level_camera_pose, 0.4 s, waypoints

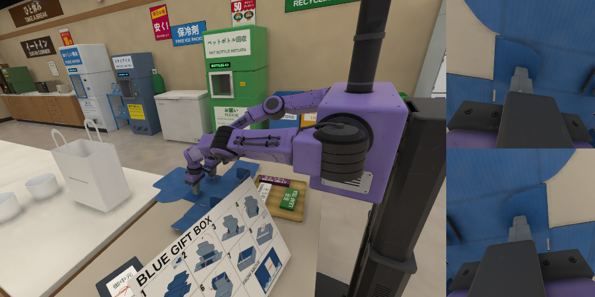R -109 611 956, -11 99 6, 51 0 86, 0. L -186 611 824, -9 99 5, 51 0 86, 0. Base. Camera 637, -4 43 90, 100 9 0
R473653489489599506551500586000 L453653456491599505551500586000 B500500500

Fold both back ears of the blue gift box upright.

R474649490490599506551500586000 L453650454
